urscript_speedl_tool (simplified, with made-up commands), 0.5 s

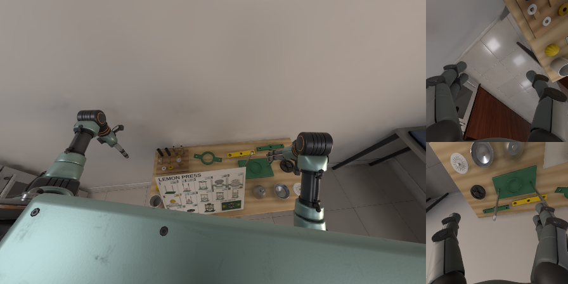R 328 580 277, 15 96 26, -98 12 13, 126, tips 0 -75 146, 12 74 147, -12 74 147. L -509 678 375, -5 100 -8, 79 -1 -61, 105, tips 0 62 146, 12 -60 147, -12 -60 147. Base. Camera 892, 0 85 53, 100 0 0

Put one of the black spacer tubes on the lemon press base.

right: speedl(in_tool([0.001, 0.000, -0.001, 0.00, 0.00, 0.00]), a=5)
right: rq_move(0)
right: set_thumb([0.000, 0.000, 0.000])
right: set_index([0.000, 0.000, 0.000])
right: set_middle([0.000, 0.000, 0.000])
left: speedl(in_tool([0.056, 0.037, 0.026, 0.22, -0.22, 1.35]), a=5)
left: rq_move(108)
left: set_thumb([0.000, -0.021, 0.000])
left: set_index([0.000, 0.033, 0.000])
left: set_middle([0.000, 0.033, 0.000])
set_base([0.000, 0.000, 0.000])
